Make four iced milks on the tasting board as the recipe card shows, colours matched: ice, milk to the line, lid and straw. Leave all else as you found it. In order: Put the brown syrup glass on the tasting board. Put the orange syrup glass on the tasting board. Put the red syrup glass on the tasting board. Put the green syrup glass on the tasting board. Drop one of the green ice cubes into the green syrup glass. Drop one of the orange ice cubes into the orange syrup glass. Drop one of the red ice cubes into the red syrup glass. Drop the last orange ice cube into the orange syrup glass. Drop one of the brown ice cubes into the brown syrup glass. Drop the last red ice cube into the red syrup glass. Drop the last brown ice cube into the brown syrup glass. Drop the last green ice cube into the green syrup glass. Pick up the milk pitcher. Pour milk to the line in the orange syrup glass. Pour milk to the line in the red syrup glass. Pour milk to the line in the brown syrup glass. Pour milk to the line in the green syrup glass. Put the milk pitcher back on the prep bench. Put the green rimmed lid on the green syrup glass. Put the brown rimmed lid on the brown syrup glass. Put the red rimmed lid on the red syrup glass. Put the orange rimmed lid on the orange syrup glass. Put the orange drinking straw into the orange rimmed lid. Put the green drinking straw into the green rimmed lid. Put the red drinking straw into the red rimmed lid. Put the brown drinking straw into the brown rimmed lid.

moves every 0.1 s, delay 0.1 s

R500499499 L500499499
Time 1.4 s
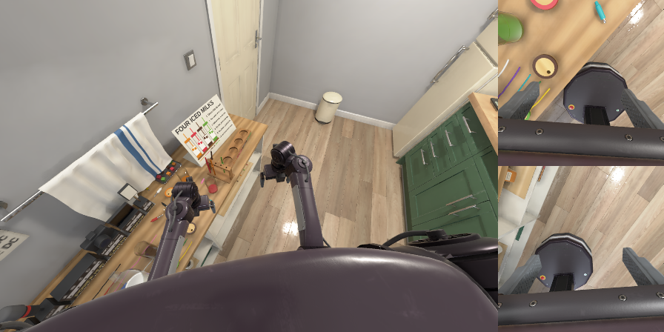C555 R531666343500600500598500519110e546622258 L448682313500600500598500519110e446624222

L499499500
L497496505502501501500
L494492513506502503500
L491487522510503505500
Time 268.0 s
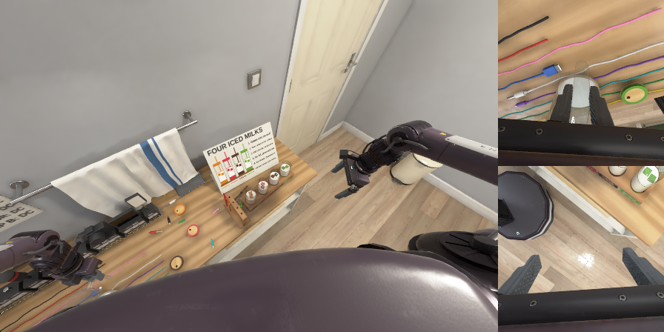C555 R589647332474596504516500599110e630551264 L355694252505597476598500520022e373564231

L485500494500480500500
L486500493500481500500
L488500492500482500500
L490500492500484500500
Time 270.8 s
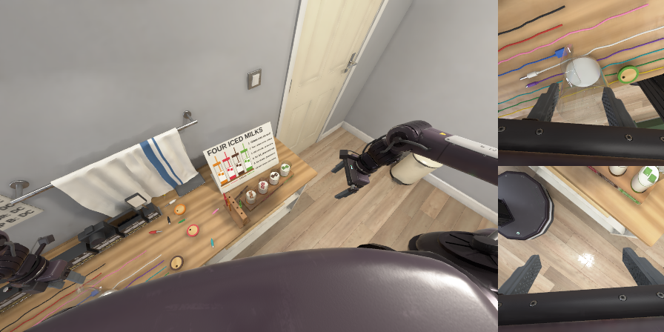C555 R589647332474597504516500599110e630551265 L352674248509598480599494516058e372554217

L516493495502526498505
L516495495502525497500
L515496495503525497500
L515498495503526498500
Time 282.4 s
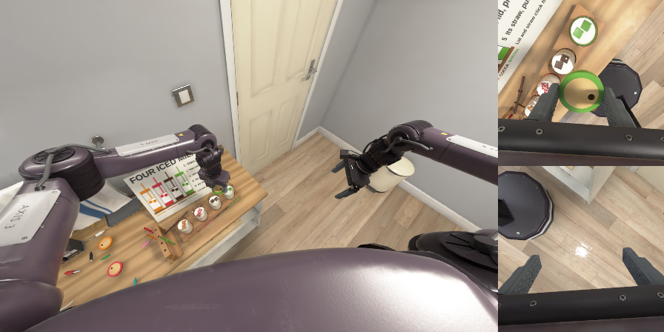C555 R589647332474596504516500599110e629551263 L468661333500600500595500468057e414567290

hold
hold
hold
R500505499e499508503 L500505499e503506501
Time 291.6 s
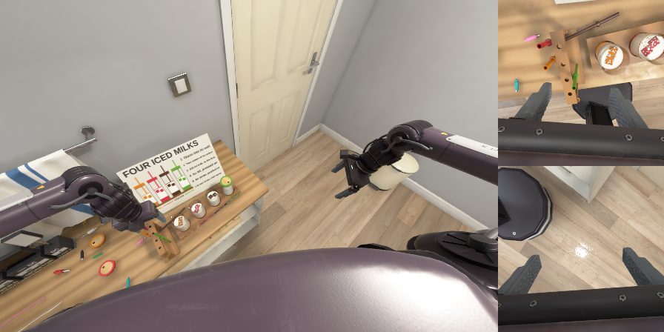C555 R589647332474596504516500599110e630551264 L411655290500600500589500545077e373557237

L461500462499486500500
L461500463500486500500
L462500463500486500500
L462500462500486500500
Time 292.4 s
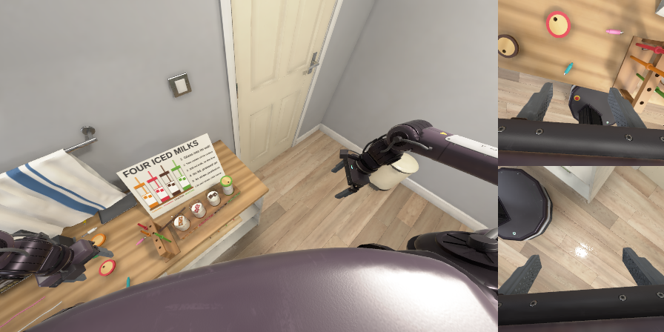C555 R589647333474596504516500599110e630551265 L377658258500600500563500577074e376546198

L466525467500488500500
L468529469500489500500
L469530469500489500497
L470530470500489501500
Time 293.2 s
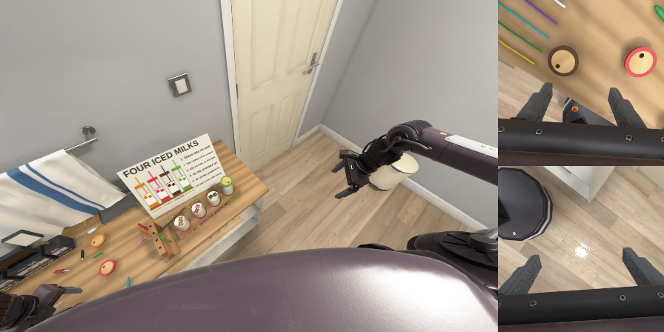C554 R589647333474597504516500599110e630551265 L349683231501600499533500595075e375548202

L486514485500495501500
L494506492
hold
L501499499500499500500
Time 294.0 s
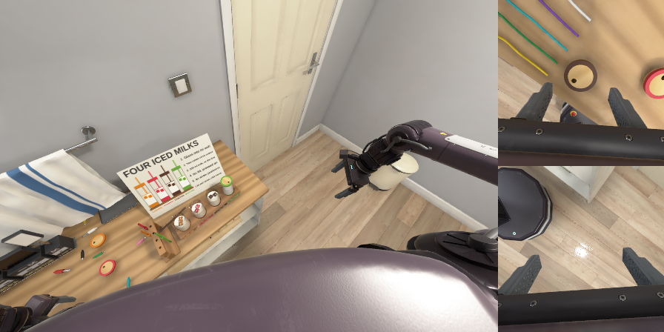C555 R589647333474597504516500599110e630551265 L344688226501600499526500597075e373551208

hold
L502500500
hold
hold
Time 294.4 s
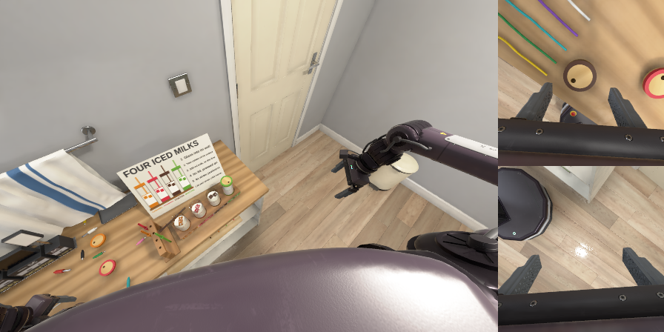C555 R589647333474597504516500599110e630551265 L344688226501600500526500597075e373551208

hold
L500511499501500501500
L499522499
L500526499e499521524
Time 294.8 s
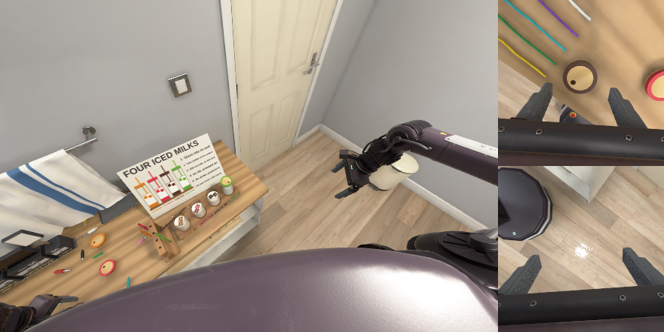C554 R589647333474596504516500599110e630551265 L344692226500600500526500597075e373552210

L500525499e501521517
L501522498e502521512
L501518499e503517509
L501510499
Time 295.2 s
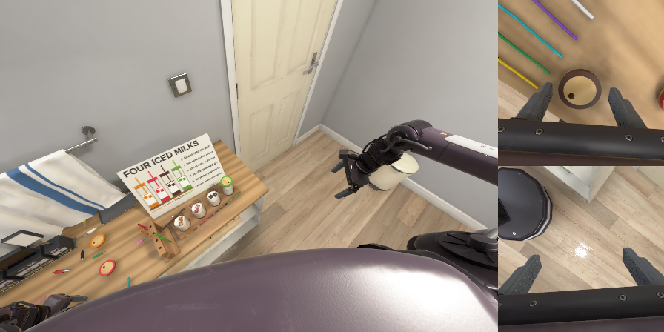C555 R589647333474597504516500599110e630551265 L344703226500600500526500597075e373562218

hold
hold
L500499500500501500460
L500500499500501500460
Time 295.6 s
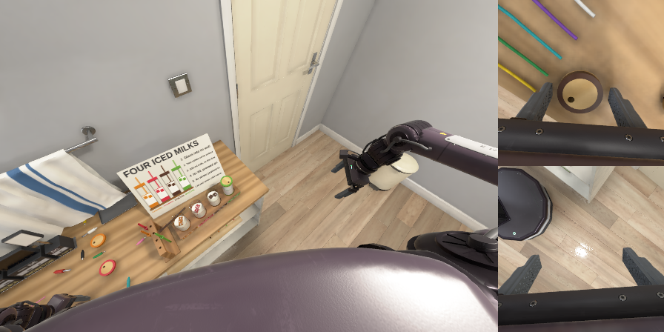C555 R589647333474597504516500599110e630551265 L344704226500600500526500597075e373564220

L500500499500500500460
L500499499500500500460
L500499500500500500490
L501499499500500500490
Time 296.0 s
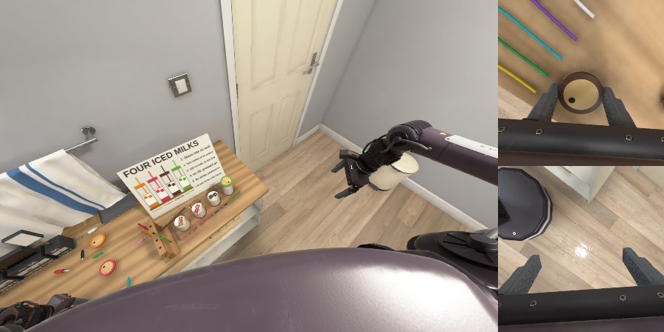C555 R589647333474597504516500599110e630551265 L344704226500600500527500596058e373564220

L501499499501500500490
hold
hold
hold
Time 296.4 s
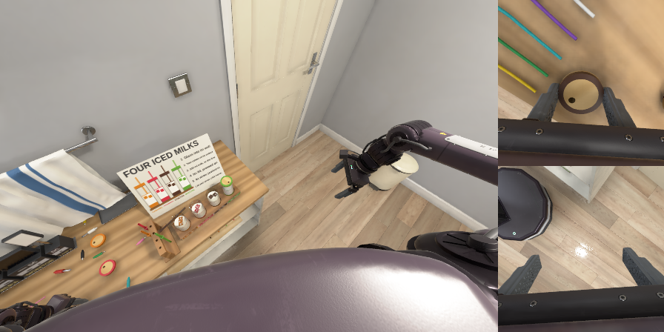C555 R589647333474597504516500599110e630551265 L344704226500600501527499596058e373564219

hold
hold
L500488500
L502476503
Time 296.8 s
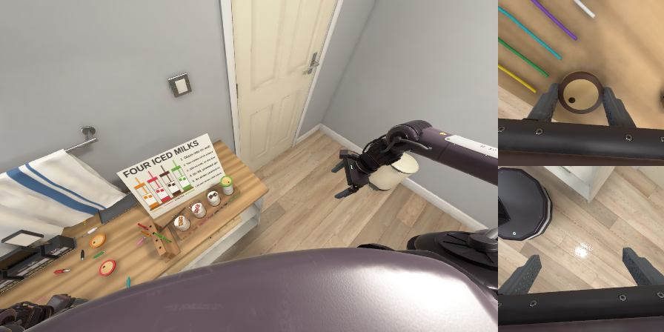C555 R589647333474597504516500599110e630551265 L344704226500600501527499596058e373564219

L510470513500501500500
L519469525500503500500
L524470533499504500500
L525471536499504500500
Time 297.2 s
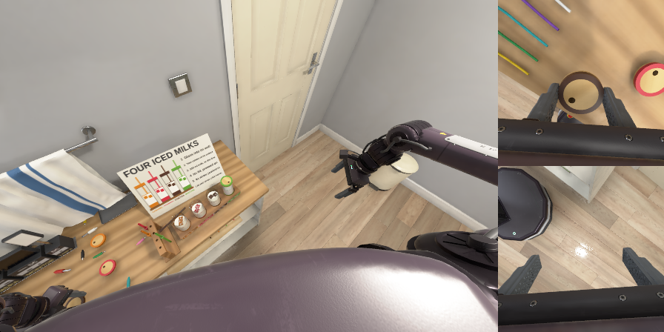C554 R589647333474597504516500599110e630551265 L349691234499600501529499596058e373554213

L526472537500504500500
L526471536500504500500
L525471536500504499500
L525472536500504499500
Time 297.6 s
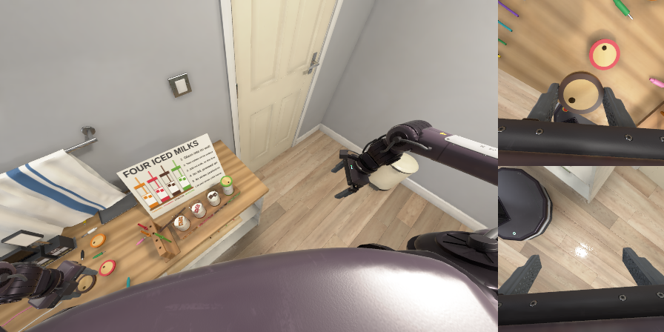C555 R589647333474597504516500599110e630551265 L360678250499600500535500594058e373548208

L526472536500504500500
L526471537500504500500
L526471537500504500500
L526472537500504500500
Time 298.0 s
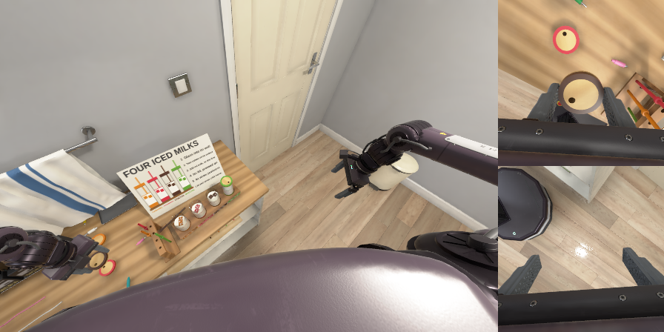C555 R589647332474597504516500599110e630551265 L371666267500600500541500591058e373548209

L525472537500504500500
L526472537500504499500
L528475536500505499500
L531479536500505500500
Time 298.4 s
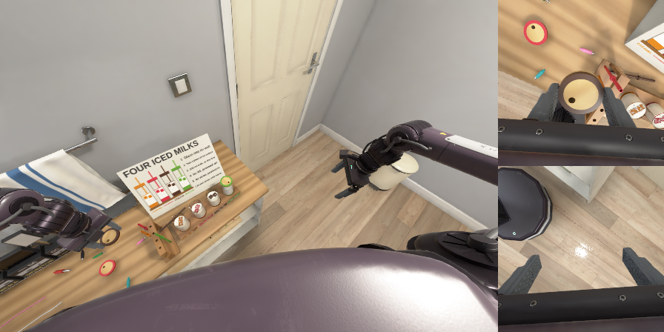C555 R589647332474597504516500599110e630551265 L382653284500600501547499588058e372551216

L535487535500505500500
L539496533500505500500e503511543
L542505530500505500500
L543511527500505500500
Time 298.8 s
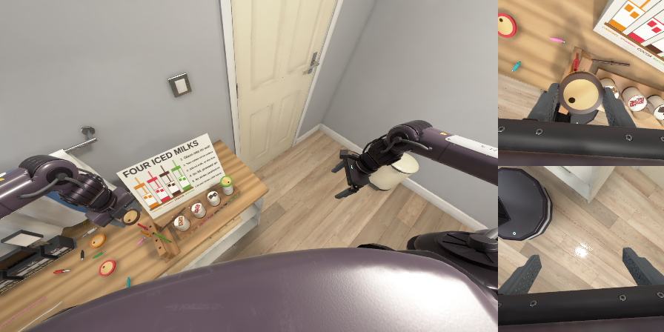C555 R589647332474597504516500599110e630551264 L398649299500600500553500584058e372556231

L544515525500504500500e514523542
L543515525501504500500e519534537
L543515524500505500500e524540534
L544516524500505500500e528535535
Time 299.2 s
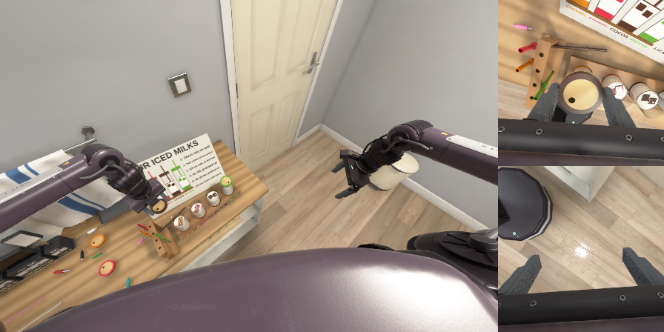C555 R589647332474596504516500599110e630551264 L417656311500600500559500581058e378567249

L544516525501505500500e530526536
L543515525501505500500e531517536
L543515525500505500500e532508537
L543514525501504500500e535505536
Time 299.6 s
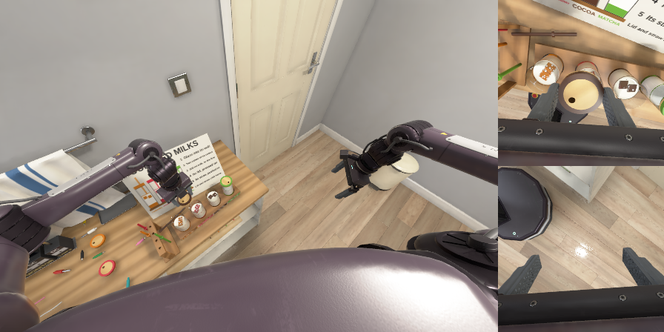C555 R589647332474596504516500599110e630551264 L436663322500600500565500576058e390579264

L541514524501504500500
L538513522501504500500
L530510517501504499500
L520506511
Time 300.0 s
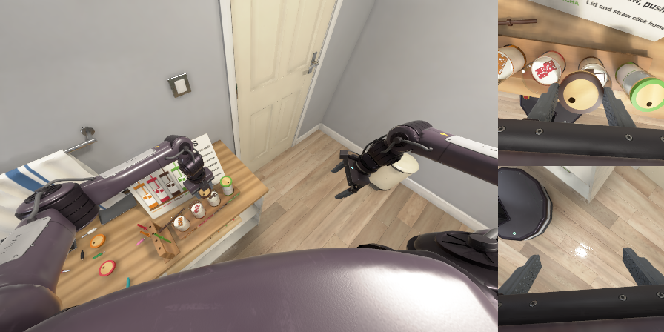C555 R589647332474596504516500599110e629551264 L454670333500600500570500572058e405582278

L509503505500501500500
hold
hold
hold
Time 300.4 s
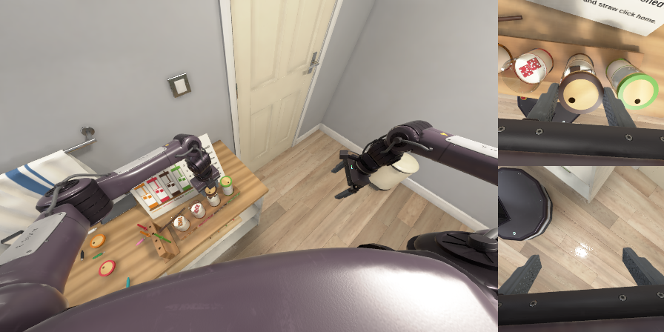C555 R589647332474596504516500599110e629551264 L457671336500600500571500570058e411583281

hold
hold
L499499498
L498499498
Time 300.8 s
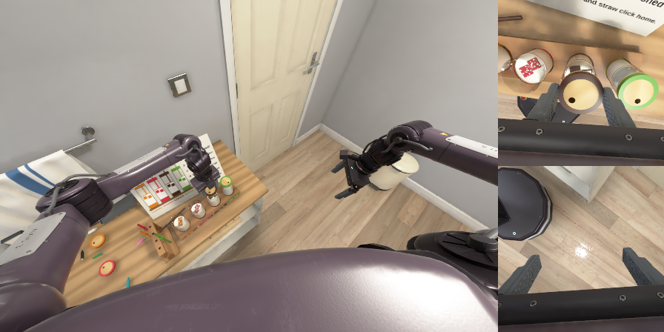C555 R589647332474596504516500599110e629551264 L458671336500600500571500570058e411583281

hold
hold
hold
L499501499503500502500
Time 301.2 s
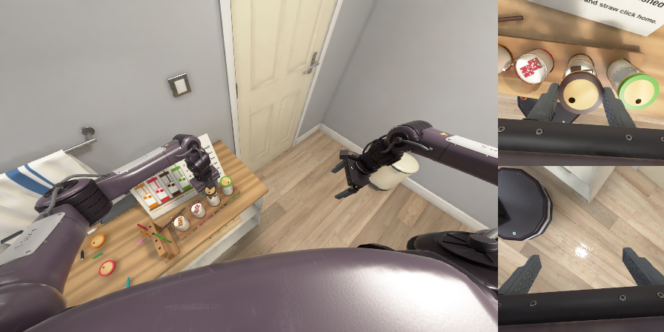C555 R589647332474596504516500599110e629551264 L457671335500600500571500570058e411583281

L498503499506500505500
L498504498508500507500
L498504498508500507500
L499505499506500505500
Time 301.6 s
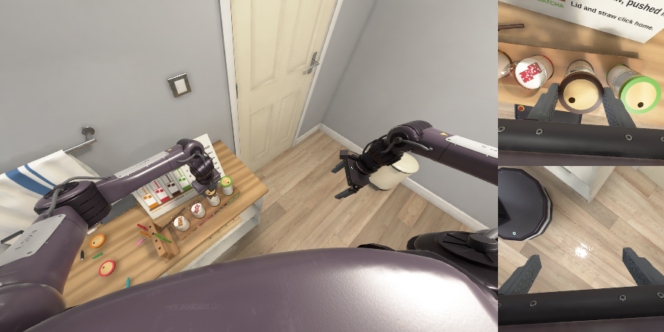C555 R589647332474596504516500599110e629551264 L457673335492599509571499570058e410583280

L499506499503500503500
L501505497
L502503496
L502501496498500498500
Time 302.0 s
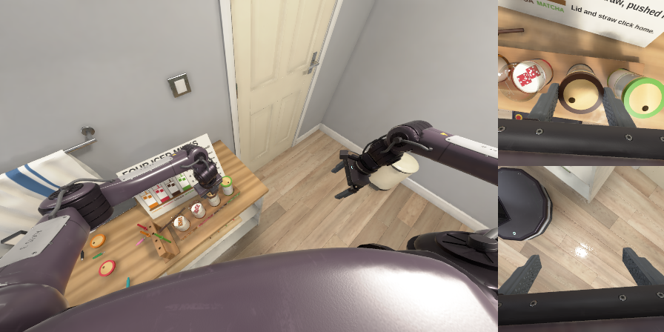C555 R589647332474596504516500599110e629551264 L457675335488598513571500570058e411585280

L500500497496500496500
L499500499495500494500
L498501500494500493500
L498502500494500494500
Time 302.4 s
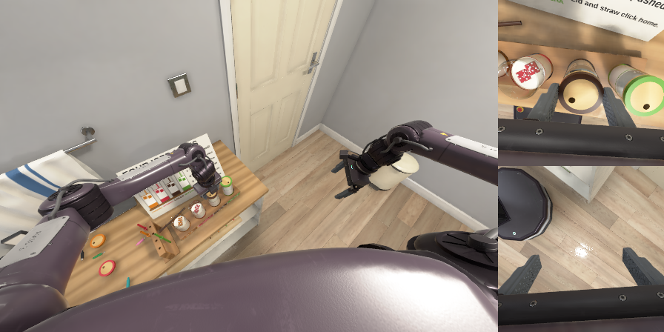C555 R589647332474596504516500599110e629551264 L457676335494600507571499570058e411585280

L498502500495500495500
hold
hold
hold
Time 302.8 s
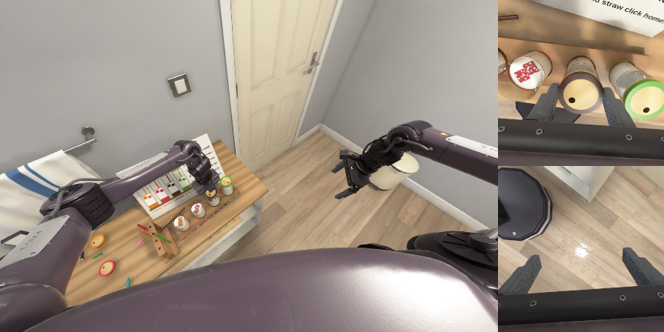C555 R589647332474596504516500599110e629551264 L457677335500600501571499570058e412585280

hold
L499499499
hold
hold
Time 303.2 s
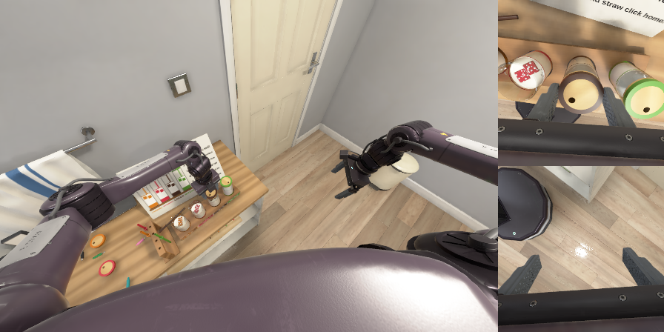C555 R589647332474596504516500599110e629551264 L457676335500600501571499571058e411585280

hold
hold
hold
hold
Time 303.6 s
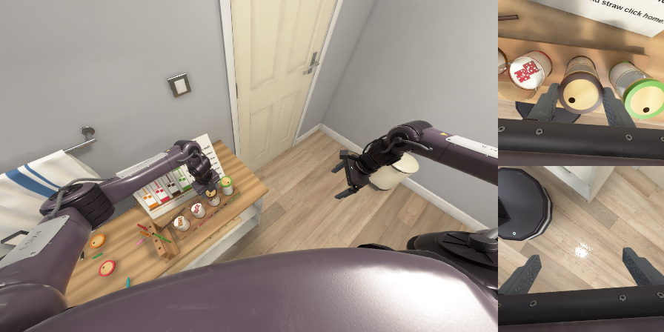C555 R589647332474596504516500599110e629551264 L457676335500600501571499571058e412585280

L499502499
L499504499
L499505498
L499507498
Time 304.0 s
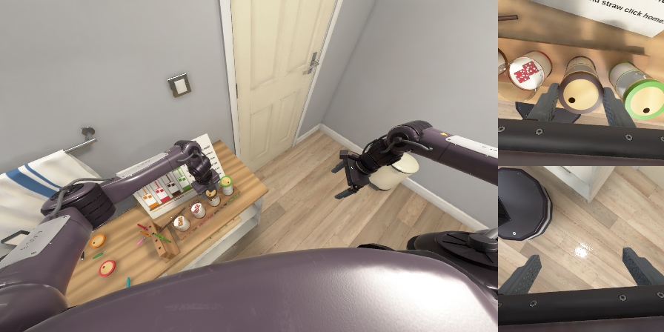C555 R589647332474596504516500599110e629551264 L457677336500600501571499570058e412585281

L499508498
hold
hold
hold
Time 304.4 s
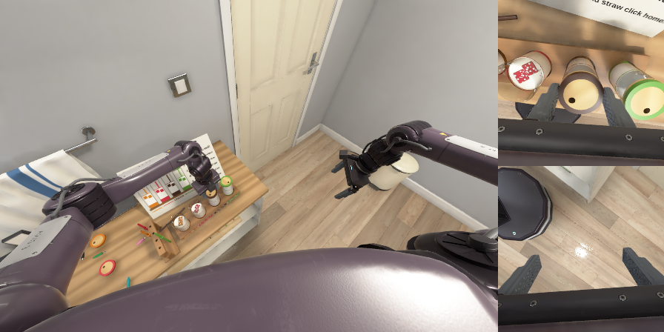C555 R589647332474596504516500599110e629551265 L457677336500600501571499570058e412585281

hold
L499505498
L499504498500500500515
hold
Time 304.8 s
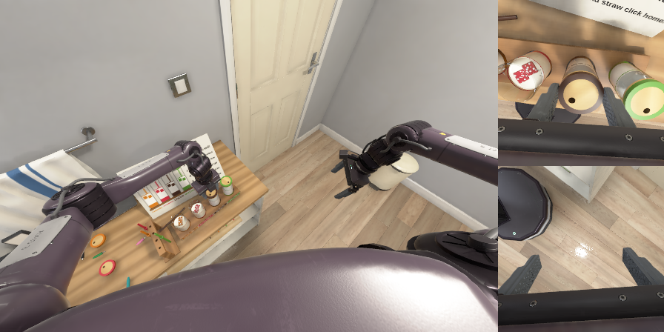C555 R589647332474596504516500599110e629551265 L457677336500600501571499570058e412585281

hold
hold
L499500499
hold
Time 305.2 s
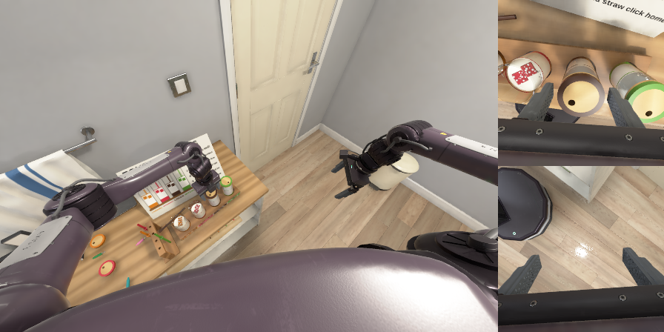C555 R589647332474596504516500599110e629551264 L457678335500600501571500570073e412586280

hold
hold
hold
hold
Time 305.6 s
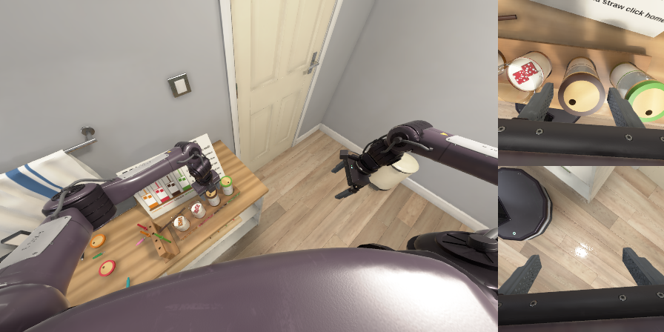C555 R589647332474596504516500599110e629551264 L457678335500600501571499570073e412586280

L498488498
L495477495500501500500
L483475487500505500500
L469478478500509500500
